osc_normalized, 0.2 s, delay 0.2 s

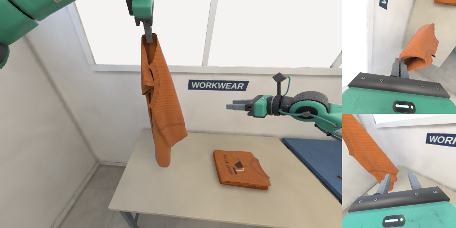R 569 -285 648, 72 60 -35, 64 -77 -1, 50. L 645 57 887, 58 0 -82, -82 1 -58, 2. Base. Head -2 33. Camera 144 -6 885, 83 -2 -55, -3 -100 0

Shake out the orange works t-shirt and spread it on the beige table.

[-0.001, -0.006, -0.001, 0.000, 0.000, 0.000, 0.08, -0.001, -0.007, 0.001, 0.000, 0.000, 0.000, 1.00, 0.000, 0.000, 0.000, 0.000, 0.000]
